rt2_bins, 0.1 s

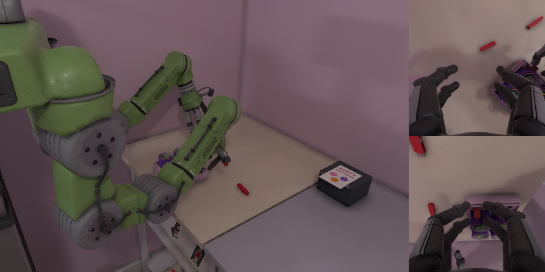R 483 -1 70, -1 39 -92, -100 0 2, 21, tips 18 -19 146, 18 18 146, -18 19 147, -18 -19 147. L 584 148 120, 23 -24 -94, -72 -70 0, 70, tips 18 43 147, 18 -43 147, -18 -43 147, -18 43 147. Base. Camera -31 -724 654, 51 72 -47, 81 -58 1

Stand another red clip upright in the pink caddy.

0 128 128 128 128 128 128 211 128 128 128 128 128 128 128 128 128 128 128 128 128 128 128 128 128 128 113 128 128 128 128 128 128 128 128 128 128 128 128 128 128 128
